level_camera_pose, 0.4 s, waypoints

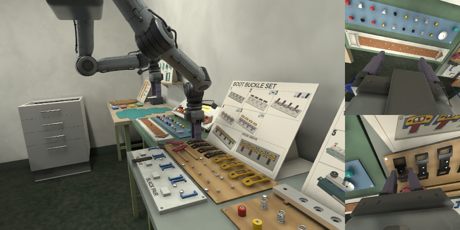R 85 296 950, 0 100 0, 28 0 -96, 32. L -103 128 1283, 0 100 0, 33 0 -94, 94. Base. Camera 1130, -1 20 98, 100 7 0
R521574487500600500528500404032 L474532571500600500533500406094 B500500500

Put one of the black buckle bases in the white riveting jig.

R521578488501600500528499404032
